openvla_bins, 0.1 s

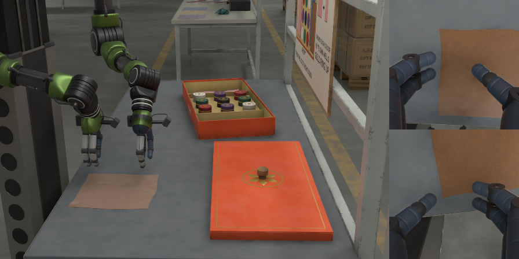R -300 83 1584, 2 94 34, -10 34 -94, 44, tips 0 -31 145, 12 30 147, -12 30 147. L -150 85 1570, 2 94 35, -9 35 -93, 45, tips 0 31 146, 12 -31 146, -12 -31 147. Base. Camera 1480, -2 -94 -34

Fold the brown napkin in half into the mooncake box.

128 128 128 128 128 128 89 128 128 128 128 128 128 128 128 128 128 128 128 128 128 128 91 128 128 128 128 128 128 128 128 128 128 128 128
